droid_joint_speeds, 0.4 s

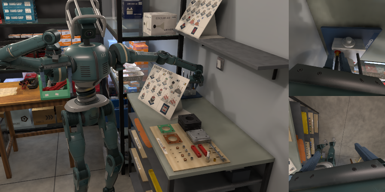R joints 137 62 -103 108 -60 110 -132, 360 -298 418, 0 0 -100, 0 -100 0, 110. L joints 46 82 -76 31 82 -73 -79, 154 838 81, -42 28 -86, -55 -84 0, 19. Torso joints 481. Base. Camera 1524 -628 842, -75 53 -40, 58 82 1

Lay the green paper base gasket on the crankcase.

[0.00, 0.00, 0.00, 0.00, 0.00, 0.00, 0.00, 0.00, 0.15, 0.18, 0.09, 0.26, -0.17, -0.20, 0.06, 0.83, 0.000, 0.000, 0.000, 0.000]
